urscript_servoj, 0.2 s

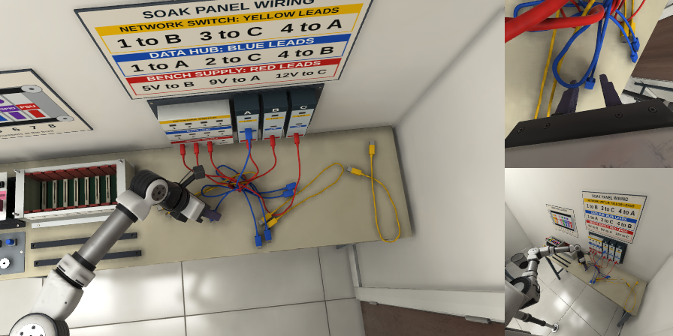R joints -51 91 97 102 60 72 4, 692 -106 34, -24 -48 -84, -69 -53 50, 39. Torso joints 602. Base. Camera 491 -165 1189, 24 -6 -97, -25 -97 0
servoj([-0.8890, 1.5848, 1.6845, 1.7828, 1.0394, 1.2496, 0.0778])
rq_move(165)
set_torso([0.602])
set_base([0.000, 0.000, 0.0000])

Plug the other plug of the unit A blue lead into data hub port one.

servoj([-0.8829, 1.5766, 1.6958, 1.7894, 1.0525, 1.2343, 0.0706])
